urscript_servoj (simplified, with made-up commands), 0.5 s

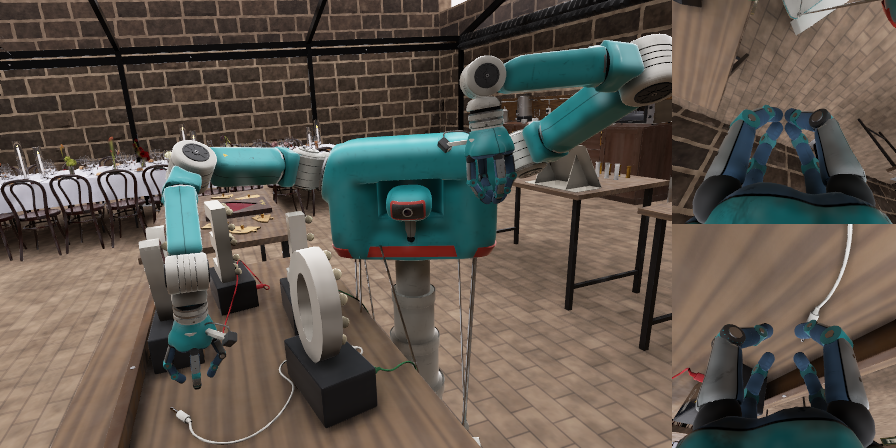R joints 92 62 -116 82 105 -61 91, 508 -404 73, -4 -12 -99, 51 -86 8, 37, tips 0 -25 123, 25 0 124, 0 26 123, -25 0 123. L joints 117 60 -76 120 -60 95 -81, 330 159 362, 6 10 -99, -96 -25 -8, 8, tips 0 11 123, 11 0 123, 0 -11 123, -11 0 123. Torso joints 455. Base. Camera 1137 23 546, -94 -20 -27, -18 98 -8
right: servoj([1.5994, 1.0753, -2.0243, 1.4243, 1.8401, -1.0596, 1.5841])
right: rq_move(179)
right: set_thumb([0.000, -0.025, 0.123])
right: set_index([0.025, 0.000, 0.124])
right: set_middle([0.000, 0.026, 0.123])
right: set_ring([-0.025, 0.000, 0.123])
left: servoj([2.0335, 1.0457, -1.3296, 2.0907, -1.0410, 1.6498, -1.4088])
left: rq_move(238)
left: set_thumb([0.000, 0.011, 0.123])
left: set_index([0.011, 0.000, 0.123])
left: set_middle([0.000, -0.011, 0.123])
left: set_ring([-0.011, 0.000, 0.123])
set_torso([0.455])
set_base([0.000, 0.000, 0.0000])

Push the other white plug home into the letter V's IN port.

right: servoj([1.5046, 0.9305, -1.9647, 1.0966, 1.9310, -1.1220, 1.5278])
right: set_ring([-0.025, 0.000, 0.124])
left: servoj([2.0350, 1.0437, -1.3301, 2.0908, -1.0384, 1.6514, -1.4042])
left: set_thumb([0.000, 0.011, 0.124])
set_base([0.000, 0.000, -0.0002])
